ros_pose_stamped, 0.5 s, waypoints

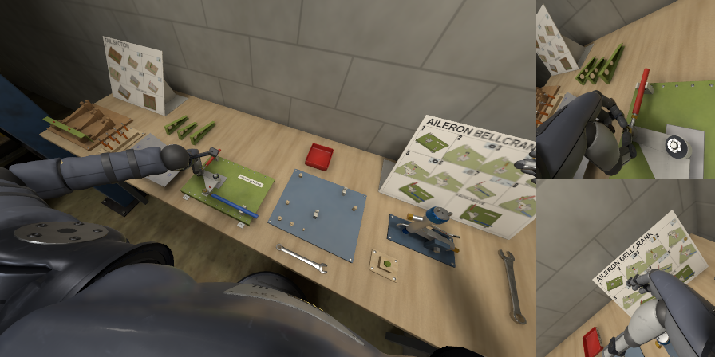R 461 -384 359, 58 69 -43, 63 -72 -29, 96, tips 15 -12 123, 21 106 124, 4 106 125, -13 107 122, -28 104 102. L 451 403 44, 0 0 -100, -85 -53 0, 2, tips 18 -34 106, 19 -57 108, 7 -45 63, -10 -42 56, -21 -40 51. Base. Head 17 56. Camera 118 21 613, 54 16 -83, 29 -96 0
right_pose: {position: {x: 0.4610, y: -0.3838, z: 0.3589}, orientation: {x: -0.815, y: -0.226, z: -0.440, w: 0.301}}
right_gripper: {position: 0.0960}
right_thumb: {thumb_x: 0.0149, thumb_y: -0.0120, thumb_z: 0.1231}
right_index: {index_x: 0.0211, index_y: 0.1056, index_z: 0.1242}
right_middle: {middle_x: 0.0039, middle_y: 0.1063, middle_z: 0.1253}
right_ring: {ring_x: -0.0125, ring_y: 0.1067, ring_z: 0.1216}
right_little: {little_x: -0.0282, little_y: 0.1044, little_z: 0.1022}
left_pose: {position: {x: 0.4511, y: 0.4029, z: 0.0440}, orientation: {x: -0.875, y: 0.485, z: 0.000, w: 0.000}}
left_gripper: {position: 0.0022}
left_thumb: {thumb_x: 0.0180, thumb_y: -0.0339, thumb_z: 0.1061}
left_index: {index_x: 0.0186, index_y: -0.0575, index_z: 0.1081}
left_middle: {middle_x: 0.0067, middle_y: -0.0446, middle_z: 0.0629}
left_ring: {ring_x: -0.0103, ring_y: -0.0417, ring_z: 0.0564}
left_little: {little_x: -0.0214, little_y: -0.0405, little_z: 0.0513}
base: {forward: 0.0000, left: 0.0000, turn_left: 0.000}
head: {pan: 0.293, tilt: 0.972}

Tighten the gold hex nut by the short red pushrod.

right_pose: {position: {x: 0.4617, y: -0.3838, z: 0.3584}, orientation: {x: -0.815, y: -0.225, z: -0.440, w: 0.301}}
left_pose: {position: {x: 0.4516, y: 0.4015, z: 0.0427}, orientation: {x: -0.625, y: 0.780, z: 0.000, w: -0.004}}
left_gripper: {position: 0.0000}
left_thumb: {thumb_x: 0.0186, thumb_y: -0.0425, thumb_z: 0.1017}
left_index: {index_x: 0.0204, index_y: -0.0475, index_z: 0.1026}
left_middle: {middle_x: 0.0067, middle_y: -0.0444, middle_z: 0.0629}
left_ring: {ring_x: -0.0101, ring_y: -0.0432, ring_z: 0.0558}
left_little: {little_x: -0.0212, little_y: -0.0412, little_z: 0.0506}
base: {forward: 0.0000, left: 0.0000, turn_left: -0.001}
head: {pan: 0.300, tilt: 0.967}
